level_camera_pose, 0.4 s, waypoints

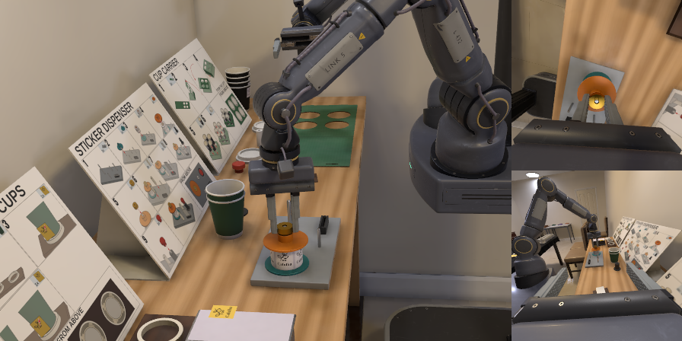R 84 370 1631, -16 15 -98, -99 3 16, 110. L 12 546 1039, 0 100 0, -100 0 1, 27. Base. Camera 1444, -3 39 92, 100 7 0
R521592658484515402401503516110 L503637510500600500400500501027 B500500500

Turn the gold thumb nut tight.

L503636510500600500403500526019
